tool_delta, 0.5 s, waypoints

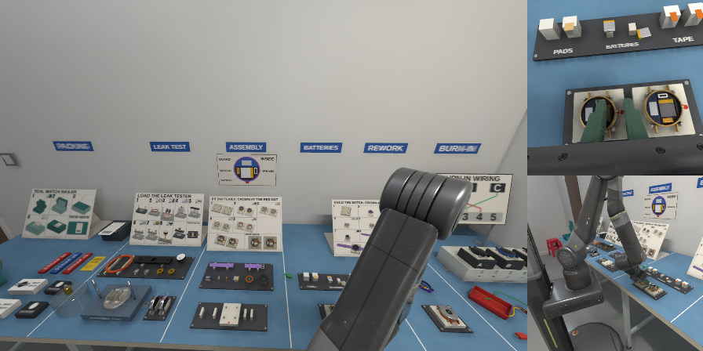R 295 700 432, 2 78 63, 100 0 -4, 21. Base. Camera 742, 0 35 94, 100 0 0

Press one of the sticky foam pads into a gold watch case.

R501500499500500500500 B500500500
